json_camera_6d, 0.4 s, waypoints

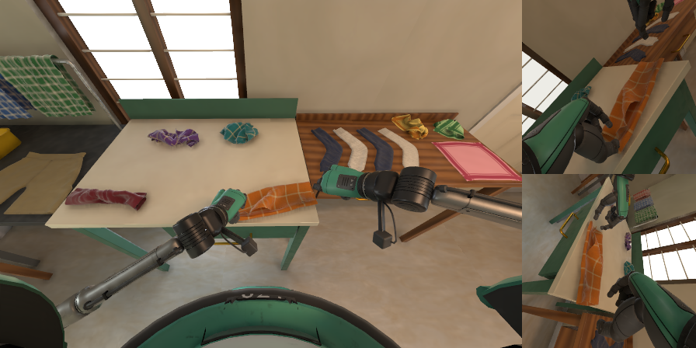R 200 49 517, 17 18 97, -94 -27 22, 28, tips 14 17 124, 15 76 125, 6 43 74, -10 40 66, -21 39 60. L -65 115 534, 3 45 89, -37 84 -41, 12, tips 15 -27 124, 15 -66 126, 6 -43 74, -10 -41 66, -21 -39 60. Base. Head 0 48. Camera 1392, 0 -64 -77
{"right": {"position": [0.200, 0.049, 0.517], "rotation": [-0.298, 0.946, -0.126, -0.939, -0.266, 0.219], "gripper": 0.028, "thumb": [0.014, 0.017, 0.124], "index": [0.015, 0.076, 0.125], "middle": [0.006, 0.043, 0.074], "ring": [-0.010, 0.040, 0.066], "little": [-0.021, 0.039, 0.060]}, "left": {"position": [-0.065, 0.115, 0.534], "rotation": [0.930, 0.317, -0.186, -0.366, 0.837, -0.406], "gripper": 0.012, "thumb": [0.015, -0.027, 0.124], "index": [0.015, -0.066, 0.126], "middle": [0.006, -0.043, 0.074], "ring": [-0.010, -0.041, 0.066], "little": [-0.021, -0.039, 0.060]}, "base": [0.000, 0.000, 0.000], "head": [0.001, 0.839]}

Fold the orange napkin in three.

{"right": {"position": [0.200, 0.049, 0.517], "rotation": [-0.294, 0.947, -0.125, -0.940, -0.264, 0.216], "gripper": 0.028, "thumb": [0.015, 0.017, 0.124], "index": [0.015, 0.076, 0.125], "middle": [0.006, 0.043, 0.074], "ring": [-0.010, 0.040, 0.066], "little": [-0.022, 0.039, 0.060]}, "left": {"position": [-0.060, 0.124, 0.560], "rotation": [0.966, 0.200, -0.162, -0.249, 0.884, -0.396], "gripper": 0.003, "thumb": [0.016, -0.035, 0.123], "index": [0.016, -0.056, 0.123], "middle": [0.006, -0.043, 0.072], "ring": [-0.010, -0.040, 0.063], "little": [-0.021, -0.039, 0.058]}, "base": [0.000, -0.001, 0.000], "head": [0.001, 0.839]}
